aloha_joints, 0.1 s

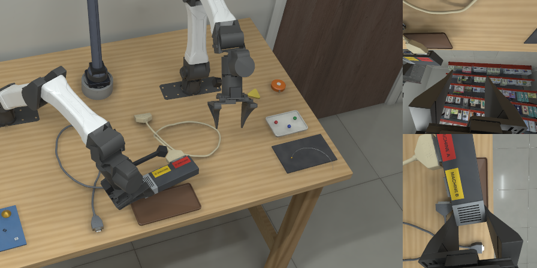R joints 27 46 52 71 69 105, 474 22 899, -1 40 -91, 97 21 9, 56. L joints 0 -18 114 43 84 -10, 378 288 978, 66 -11 -75, 20 98 3, 70. Camera 1477 -368 2391, -58 30 -76, 32 94 13
[0.001, -0.310, 1.988, 0.743, 1.461, -0.171, 0.93, 0.465, 0.809, 0.909, 1.234, 1.198, 1.839, 0.74]

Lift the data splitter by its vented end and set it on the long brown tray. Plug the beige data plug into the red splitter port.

[0.009, -0.272, 1.939, 0.800, 1.538, -0.079, 0.93, 0.458, 0.857, 0.885, 1.241, 1.211, 1.874, 0.61]
